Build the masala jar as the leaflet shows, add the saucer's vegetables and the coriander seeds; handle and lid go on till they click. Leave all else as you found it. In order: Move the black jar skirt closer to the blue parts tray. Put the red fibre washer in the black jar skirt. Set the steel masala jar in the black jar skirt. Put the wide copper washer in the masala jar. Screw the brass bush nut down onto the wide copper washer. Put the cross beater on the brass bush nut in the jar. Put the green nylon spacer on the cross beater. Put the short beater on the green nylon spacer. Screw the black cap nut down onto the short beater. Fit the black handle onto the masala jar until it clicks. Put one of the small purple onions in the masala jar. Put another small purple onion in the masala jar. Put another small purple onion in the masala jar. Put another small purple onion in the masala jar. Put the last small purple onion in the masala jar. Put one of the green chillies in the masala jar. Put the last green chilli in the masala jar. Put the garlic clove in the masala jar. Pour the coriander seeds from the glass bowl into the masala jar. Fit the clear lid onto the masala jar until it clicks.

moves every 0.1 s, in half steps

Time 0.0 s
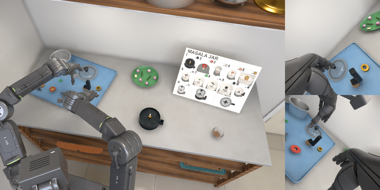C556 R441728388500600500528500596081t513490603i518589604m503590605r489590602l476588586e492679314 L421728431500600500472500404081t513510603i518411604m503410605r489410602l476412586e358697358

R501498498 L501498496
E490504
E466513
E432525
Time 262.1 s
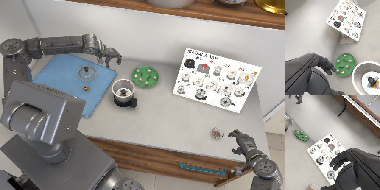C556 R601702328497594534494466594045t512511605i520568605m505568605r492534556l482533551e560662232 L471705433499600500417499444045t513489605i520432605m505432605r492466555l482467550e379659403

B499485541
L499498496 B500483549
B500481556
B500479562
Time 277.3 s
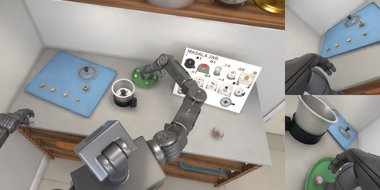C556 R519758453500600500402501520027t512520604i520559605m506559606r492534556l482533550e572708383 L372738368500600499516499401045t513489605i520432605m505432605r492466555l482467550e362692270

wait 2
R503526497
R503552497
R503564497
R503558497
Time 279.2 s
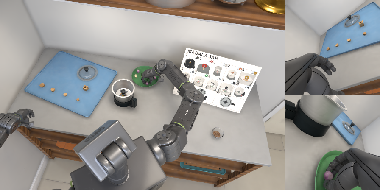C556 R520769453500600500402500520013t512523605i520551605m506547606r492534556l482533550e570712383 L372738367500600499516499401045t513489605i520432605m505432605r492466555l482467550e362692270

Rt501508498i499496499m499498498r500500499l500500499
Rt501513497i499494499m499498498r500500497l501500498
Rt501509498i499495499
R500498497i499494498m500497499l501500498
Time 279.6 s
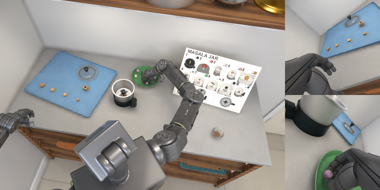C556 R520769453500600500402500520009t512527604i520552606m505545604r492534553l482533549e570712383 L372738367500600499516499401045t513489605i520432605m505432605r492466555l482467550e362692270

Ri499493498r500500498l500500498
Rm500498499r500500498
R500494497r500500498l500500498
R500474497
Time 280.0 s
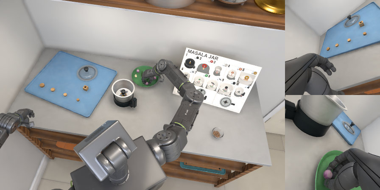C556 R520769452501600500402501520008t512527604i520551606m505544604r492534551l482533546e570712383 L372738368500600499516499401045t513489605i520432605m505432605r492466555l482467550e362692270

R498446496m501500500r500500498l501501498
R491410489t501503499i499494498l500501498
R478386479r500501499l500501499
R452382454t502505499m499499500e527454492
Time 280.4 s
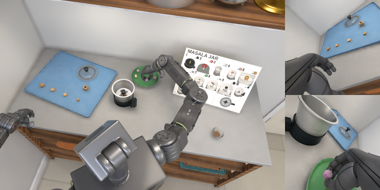C556 R518755451500600500402500520008t512526604i520550605m506544604r492534549l482534545e573708382 L372738368500600499516499401045t513489605i520432605m505432605r492466555l482467550e362692270

R426390429t502507499r500501499
R406402410t502508498i499494498l500501499
R399408400499498501500t502509498i498493498m500498499r500501498
R396410398t502510497i498492498
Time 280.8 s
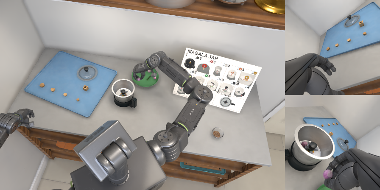C556 R504740438501600500402501519007t512527604i520551606m505542604r492535548l482535544e576702381 L372738367500600499516499401045t513489605i520432605m505432605r492466555l482467550e362692270

R396414398i498491497m500498499l500500499
R395434399t502511497i498490497m500498499r500501499
R399464403499500501500
R422514425
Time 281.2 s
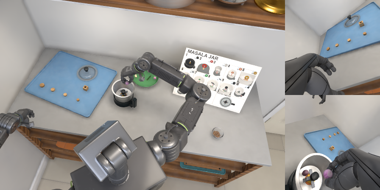C556 R489730424501600500402501519005t512528604i520551606m505541603r492536547l482535543e574700383 L372738367500600499516499401045t513489605i520432605m505432605r492466555l482467550e362692270

R451562450e485516507
R475596474
R490610487t503506499i499490497m500501501
R498610493t503507498
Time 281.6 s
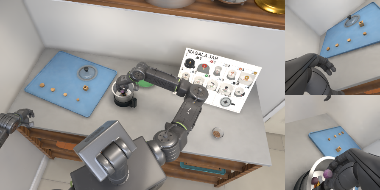C556 R483744418500600500402500519006t512528604i520551606m505541603r492536547l482535543e573704383 L372738367500600499516499401045t513489605i520432605m505432605r492466555l482467550e362692270

R501600496t503509497i499489496
R503572497t503511496m500498499
Rt503509498i498491497m500499500
Rt503508498m500502501
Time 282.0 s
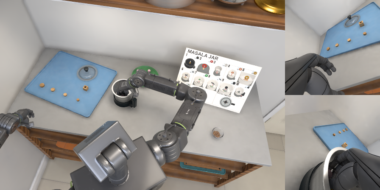C556 R483755418500600500402500519005t513528604i521550606m505540603r492536547l482535543e572708383 L372738367500600499516499401045t513489605i520432605m505432605r492466555l482467550e362692270

Rt502508498m500502501
Rt501509497i497490496m500501500
Rt500511496i498492497m500498499
Rt499502499i500500501m500499500
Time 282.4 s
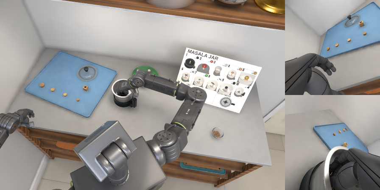C556 R483756418500600500402500519000t514534602i519543604m505541603r492536547l482535543e572708383 L372738367500600499516499401045t513489605i520432605m505432605r492466555l482467550e362692270

Rt499501500r500500501
Rl500500501
Rt500500501
Rr500499501
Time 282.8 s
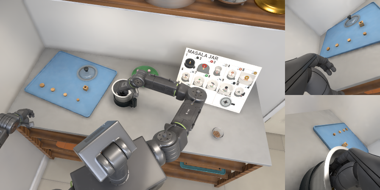C556 R483756418500600500402500519000t514534603i519544605m505541604r492536548l481535544e573708383 L372738367500600499516499401045t513489605i520432605m505432605r492466555l482467550e362692270

R501488499t500499501i500502500m500502501l500500501
R500468500t499491501i501510501m500511502r499500501
R503444508500504500500t499484501i501517500m500518501r500499506l501498504
R508424524500510500500t499483501i500517501m500519501r500500504l500499503
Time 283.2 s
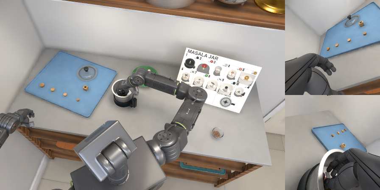C556 R483751419500600500402500520018t513524604i520555605m505554605r492535551l482534546e573707383 L372738367500600499516499401045t513489605i520432605m505432605r492466555l482467550e362692270

R517414549500522500500i500512500m500516499l500499502
R526414577500534500500m500508500r500500502l500500501
R529420591500540500500m500502500l500500501
R529432588500540500500
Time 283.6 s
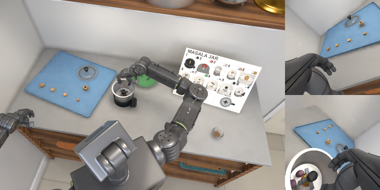C556 R487738430500600499407500536036t512515605i520564605m505565605r492535554l482533548e572703384 L372738367500600499516499401045t513489605i520432605m505432605r492466555l482467550e362692270

R521450567501530501500l500500501
R514470538503518500500r500499501l501499502
R507486515
R504494504501504499500l501500501
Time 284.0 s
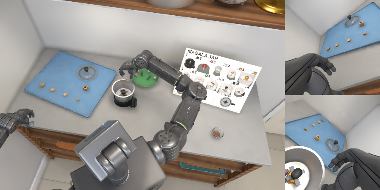C556 R489733437500600500411500546036t512515605i520564605m505564605r492534555l482532550e570702385 L372738367500600499516499401045t513489605i520432605m505432605r492466555l482467550e362692270

hold
hold
R503498500t500501500i500499500m500499500
R510496510500504500500t500503500
R523496525500510500500t501507499i500496499m500497499r500500499
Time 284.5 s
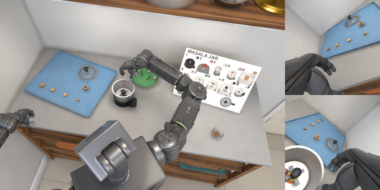C556 R489733438500600500412500547035t512516605i520563605m505563605r492534555l482533550e570701386 L372738367500600499516499401045t513489605i520432605m505432605r492466555l482467550e362692270

R546514550500522500500t500501500i500499500m500499500r499500500
R568536573501532501500t500505499i500497499m500497499e510498496
R583556590501538501500t500499500i500499500m500499500r500500501e507506496
R590564600501542501500t500503500
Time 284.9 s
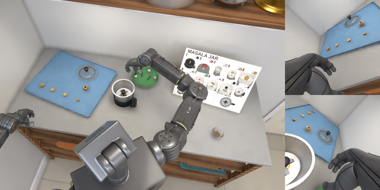C556 R498737448500600500419500559028t513520604i520560605m505561605r491534555l482533550e571701385 L372738367500600499516499401045t513489605i520432605m505432605r492466555l482467550e362692270

R593568600501542499500t501507499i500497500m500497500r500500498l500500499
R594568601501544499500t500498500i500500501m500499500r500501500l500500501
R593570600501544499500r500500501
R590568600501542499500r500500501l500500501
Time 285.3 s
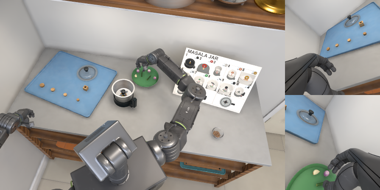C556 R512748464500600499435501576026t513521604i520560606m505559605r492534555l482533550e569704385 L372738367500600499516499401045t513489605i520432605m505432605r492466555l482467550e362692270

R581562589501538499500
R567550572504532498500
R545532546
R523516522504512498500
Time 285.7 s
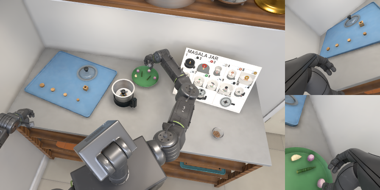C556 R523756477500600499450500586029t513518604i520560606m505560605r492534556l482533550e563708388 L372738368500600499516499401045t513489605i520432605m505432605r492466555l482467550e362692270

hold
hold
hold
R503528497500500500500
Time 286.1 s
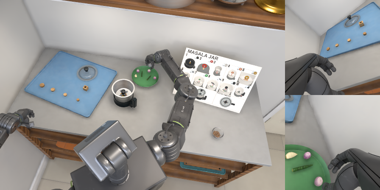C556 R524757478500600500452500588029t513518604i520560606m505560605r492534556l482533550e562708388 L372738367500600499516499401045t513489605i520432605m505432605r492466555l482467550e362692270

R504554496
R503566494
R501556496
R501536496
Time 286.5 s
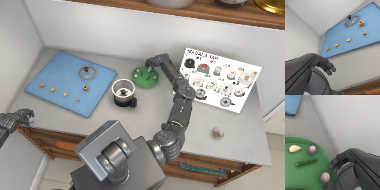C556 R525766478500600500452500587029t513518604i520560606m505560605r492534556l482533550e561711388 L372738368500600499516499401045t513489605i520432605m505432605r492466555l482467550e362692270

hold
hold
R500500497
hold
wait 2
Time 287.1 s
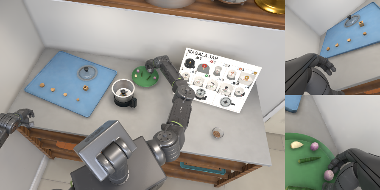C556 R525768478500600500452500587029t513518604i520560606m505560605r492534556l482533550e560713388 L372738367500600499516499401045t513489605i520432605m505432605r492466555l482467550e362692270

Rt500502500i500495499m500498500
R500500497t500505500i500493499m500496500
hold
Rt500504500i500496500m500496500
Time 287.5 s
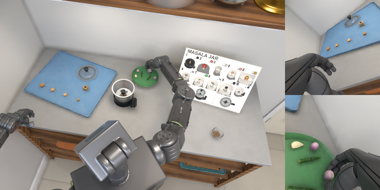C556 R525769478500600500452500588021t513522604i520554605m505557605r492534556l482533550e560713388 L372738367500600499516499401045t513489605i520432605m505432605r492466555l482467550e362692270

Rt500503500i500496500m500496500
Rt500503500m500496500
Rt500499500i500501500m500496500
Rm500496500
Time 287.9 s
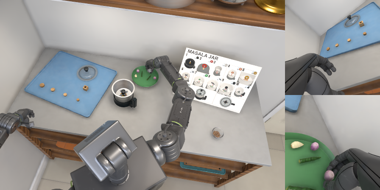C556 R525769478500600500452500588017t512523604i520554605m505552605r492534556l482533550e560713388 L372738367500600499516499401045t513489605i520432605m505432605r492466555l482467550e362692270

Rm500496500
Rm500496500
Rm500496500
Rm500495500
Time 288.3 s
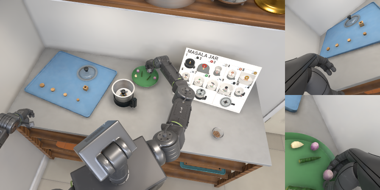C556 R525769478500600500452500588017t513522604i520554605m505548605r492534556l482533550e560713388 L372738368500600499516499401045t513489605i520432605m505432605r492466555l482467550e362692270

Rm500495500
Rm500495500
Rt500505499i499497499m500499499l500500499
Rt500503500i500498500m500499500
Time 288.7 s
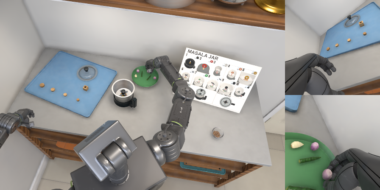C556 R525769478500600500452500588013t513523604i520554605m505542605r492534556l482533550e560713388 L372738368500600499516499401045t513489605i520432605m505432605r492466555l482467550e362692270

Rt500505500i500496500
hold
Rt500501500i499500500l501500500
Rt500505499i499498499m500497499r500500499
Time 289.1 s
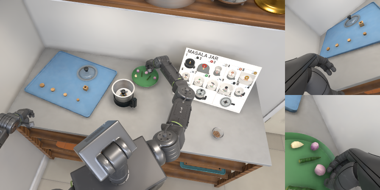C556 R525769478500600500452500588007t513527604i520551605m505542605r492534556l482533550e560713388 L372738367500600499516499401045t513489605i520432605m505432605r492466555l482467550e362692270

Rt501509498i499496499m500495498r500500497l501500498
Rt500504500i501496500m500500501r500500501l500500501
Rt500502501m500502501r500500501l500500501
Rt499501501i501497501
